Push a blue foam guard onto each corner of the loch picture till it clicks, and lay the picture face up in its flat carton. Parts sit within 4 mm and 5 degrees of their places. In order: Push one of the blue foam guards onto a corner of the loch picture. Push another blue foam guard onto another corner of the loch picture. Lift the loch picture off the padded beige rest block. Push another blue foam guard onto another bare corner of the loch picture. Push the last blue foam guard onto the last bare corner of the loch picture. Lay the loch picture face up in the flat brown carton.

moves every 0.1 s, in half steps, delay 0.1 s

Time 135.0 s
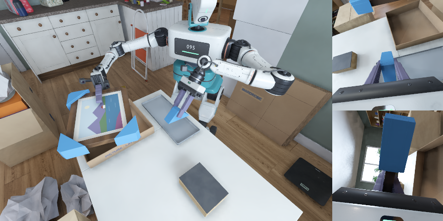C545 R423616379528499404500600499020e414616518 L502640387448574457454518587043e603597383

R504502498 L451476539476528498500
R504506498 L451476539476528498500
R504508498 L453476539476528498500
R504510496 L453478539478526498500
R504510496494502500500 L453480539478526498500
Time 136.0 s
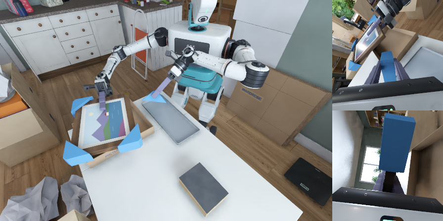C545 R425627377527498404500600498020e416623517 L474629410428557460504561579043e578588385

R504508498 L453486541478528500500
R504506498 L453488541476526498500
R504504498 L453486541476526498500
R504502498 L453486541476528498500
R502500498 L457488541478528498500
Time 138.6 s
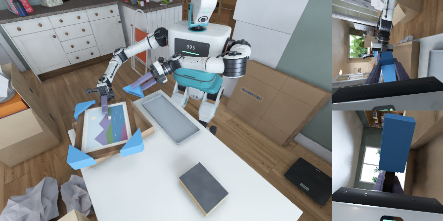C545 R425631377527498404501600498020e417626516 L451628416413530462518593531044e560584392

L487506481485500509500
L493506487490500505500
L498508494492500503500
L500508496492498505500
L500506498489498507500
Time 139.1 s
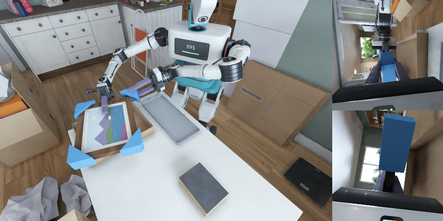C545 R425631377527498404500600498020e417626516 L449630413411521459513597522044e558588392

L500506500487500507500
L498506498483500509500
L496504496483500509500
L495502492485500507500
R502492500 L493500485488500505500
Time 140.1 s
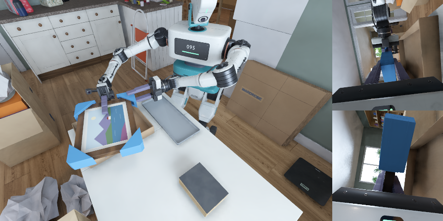C545 R425631377527498404501600498020e417626516 L445631405410501457501600500044e556594393

L493498487
L495498492
L499498492
hold
L500498496
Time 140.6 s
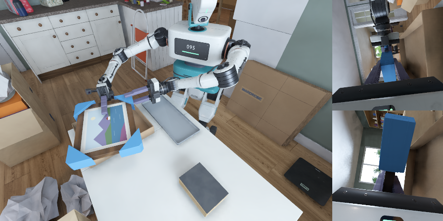C545 R425631376526498403501600499020e417626516 L443631403409501458501600500044e557594392

hold
hold
L504498502
L507498509
hold
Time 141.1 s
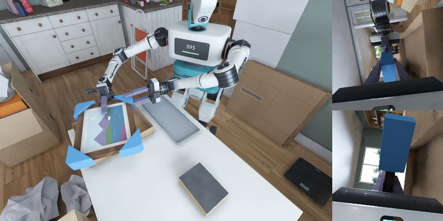C545 R425631376527498404501600499020e417626516 L444631403410501457501600500044e556594392

hold
hold
hold
L504498504500500500516
hold
hold
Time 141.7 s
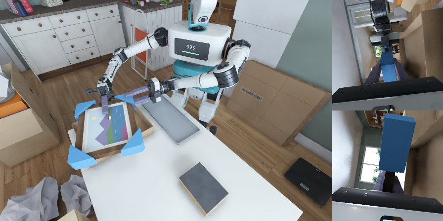C545 R426631377527498404501600499020e417626516 L444631404410501456501600500045e556594392

hold
hold
L500500502
L508500507
L521500512
L541498519
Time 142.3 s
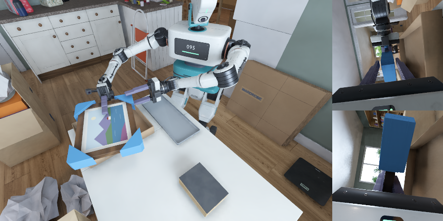C545 R425631377527498404500600498020e417626516 L446631405410501457501600500060e557593392

L558498528
L560498530
L548498523
L529498514
L512500507
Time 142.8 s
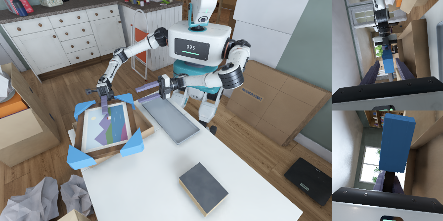C545 R425631377527498404500600498020e417626516 L459631412410501457501600500060e561593390

hold
hold
hold
B497500495
B488500480
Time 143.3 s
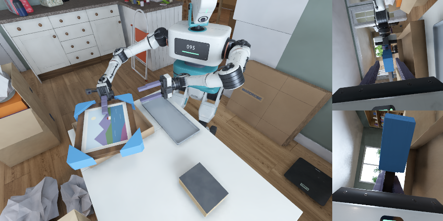C545 R425631377527498404501600498020e417626517 L459631412410501457501600500060e561593390

B477501462
R498490506494502500500 B469501450
R500490506 L500496504 B467501447
L500498502 B471501454
B481501469
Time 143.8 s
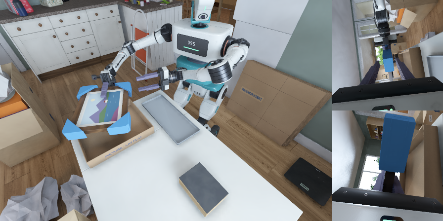C545 R413630417508498400500600498020e431626552 L454631444403501474501600500060e550593402

R504494494 B493501487
R505494490494498498500 L502502496
hold
hold
R500492502
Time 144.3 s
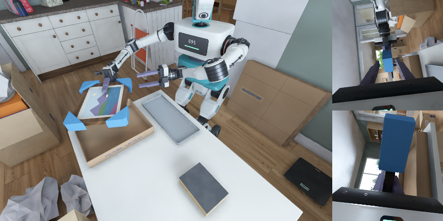C545 R413631417507498400501600498020e433626555 L454631445403501475501600500060e549593403

L500498500
hold
hold
R502496500
R502496498494502500500 L503496490506496498500
R505494492494504500500 L508490478514490499500
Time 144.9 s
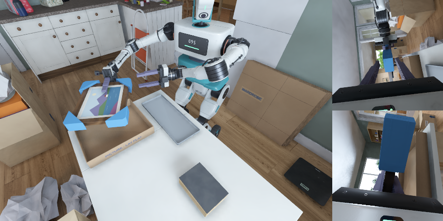C545 R413631417506498400501600498020e433627556 L454631444403502474502600502060e550593403

R509492485494508500500 L510484465522484498500
R513492479494512500500 L511482457528480496500
R516492471496516500500 L513480451530480496500
R518494465496520500500 L513482451530480496500
R523492459494522502500 L513482453530478496500
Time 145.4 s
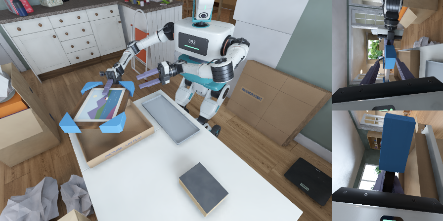C545 R416631411490499401501600499020e435631552 L457626432410514460502596528060e556592399

R527494458494524502500 L513482453530478496500
R525494460494526500500e520538447 L513482453530478496500
R525494462494526500500e524536444 L511484451530478496500
R524492468494522502500e536550440 L509486453530478496500
R526500474496524502500e546554441 L507488452530478496500
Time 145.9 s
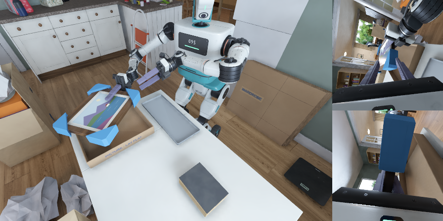C545 R422632400463499407501600499020e441642537 L460622419420531449497583555060e561590396

R521502481494526504500e550552439 L505488452530478496500
R523504486494526504500e554546442 L505488452532478496497
R523510492496526502500e554538446 L503492452532478496500
R522508496496526502500e554530446 L501494452530480496500
R522510500496526504500 L501494452528480496500
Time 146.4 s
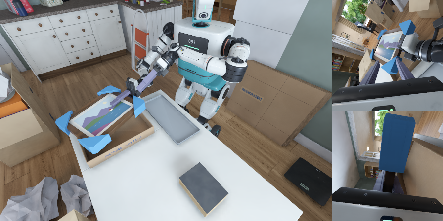C545 R428636397437499422501600499020e455654521 L461620405433551446487563576060e565589395

R522512504496526504500 L499494452530478496496
R522510506496524504500 L497496452530478496497
R520510503496520504500 L497498452530480496500
R516506503496516504500 L499496454530480496497
R512502503498514504500 L497496454530478496500
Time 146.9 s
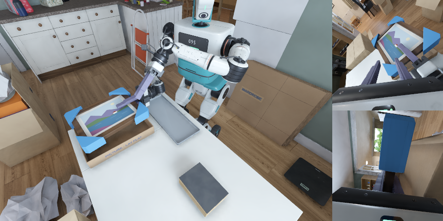C545 R433641397421499439501600498020e469658510 L460619391446569452472539588051e564589395

R508498503498508504500 L497494454530478496497
R506494502496504506500 L497496454530478496500
R504494502 L497494454528478496497
R502494500498502506500 L497494456528480496500
L497494454530480496497
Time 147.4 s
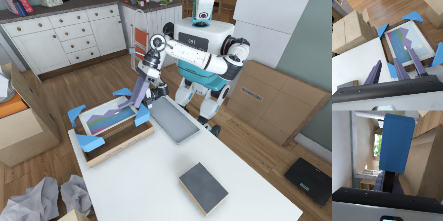C545 R434642398418500443500600499020e472658508 L459618377460585467453512588042e558587399

R500492500498500506500 L495494456528478496500
L496494466522482498497
R500492502498500506500 L500496476516488499500
L501496486
L500496496500498500500
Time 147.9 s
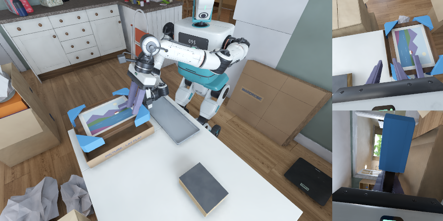C545 R434642398418499443500600500020e472658507 L458618370465591477444499583039e550583405

hold
hold
hold
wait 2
L500498498
R502494500496502506500
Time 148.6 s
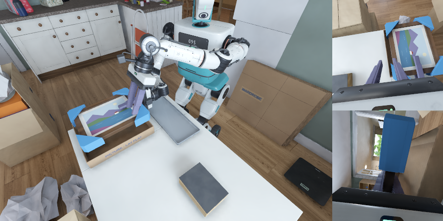C545 R434642398418499443499600499020e472658507 L458618370465591477443500582039e549583405

hold
R502492500498500506500 L502498502
R500492502
L496504500500500502500
L484514497498500506500
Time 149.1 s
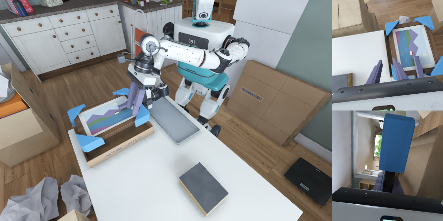C545 R434642398417499444499600500020e472658507 L458618370464590476444499583039e549584405

L470526494493500512500
L457538491489500515500
L447544490489500517500
L444546492489500519500
L447546490487500519500
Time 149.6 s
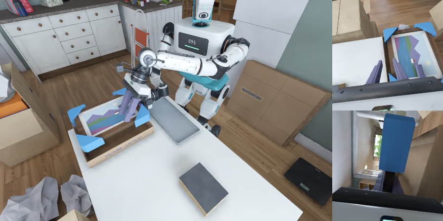C545 R434642398417499444499600500020e472658507 L445628367453582469444499583039e548592404

L449544490487502517500
L460538493491502513500
L478534496495500510500
L492526497
L500516500
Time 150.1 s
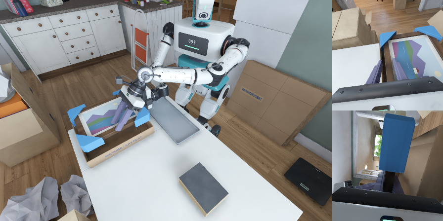C545 R434642398417499444499600500020e472658507 L437639365444575464444499583039e547600405

L502508502
hold
L500500500
L500500500500500500461
hold
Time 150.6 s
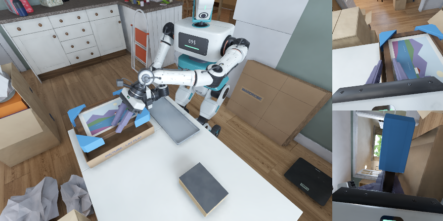C545 R434642398417499444499600500020e472658507 L437640366444575464444499583035e547601405

hold
hold
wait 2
R500492502494500504500 L502498500496500498500
R500496504490500501500 L502498500494500498500
R498498504488500501500 L500498502492500495500
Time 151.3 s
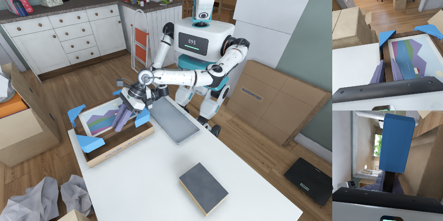C545 R434642398418499443500600499020e472658507 L437640366445575463444500583025e547601405

R498500504486500499500 L498498500490500495500
R498500504486500499500 L498498502490500493500
R498500504486500499500 L498496502488500493500
R498500504486500499500 L500496502488500495500
R500502504486500499500 L500498502490502495500
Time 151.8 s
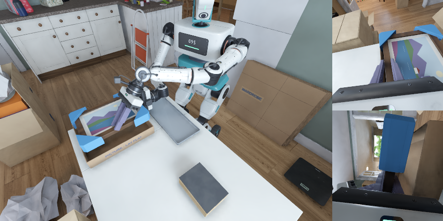C545 R433645398418498443505599490020e473659509 L436639366449574456444510582025e544599407

R498500504488502499500 L498498502492502495500
R498500504494502498515 L498496502494502496500
R500498504496500500509 L500498500496500498500
R500498502 L502498500
hold
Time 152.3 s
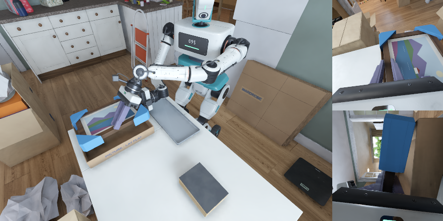C545 R433646398418499443508599486020e473660509 L435639367451573453444515582025e543599409

hold
hold
R502504502500500498500
R508506507502500494500
R517508511507498492500
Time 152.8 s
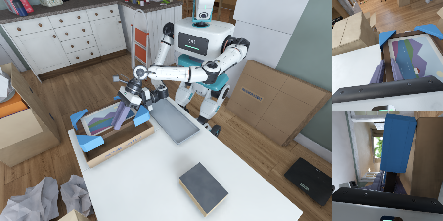C545 R434646399417500444509599486029e474660509 L436640367451573453444515582025e543599408

R533506520507498490500e503508510
R546502531507500490500
R561498540504500494500
R569494547
R569490549502500500500
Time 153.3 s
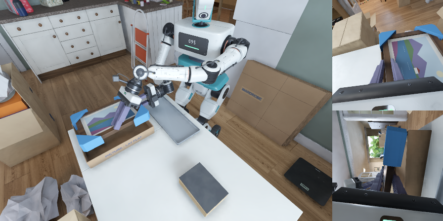C545 R446646407419507442516598490029e478664514 L436639367451573453445516582025e543599409

R563484542504498500500
R544464527512492503500
R521450512522486506500
R502446502528484508500
R490450497530482508510e461474481
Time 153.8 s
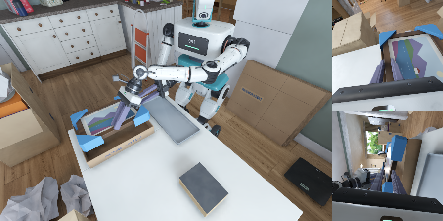C545 R457636414424514437512599507029e477665514 L436639367451573453445516582025e543599409

R478466494530480506500e453470489
R466482494530480506500
R458494495532480506500
R454500495532480506500
R452502497530480508500
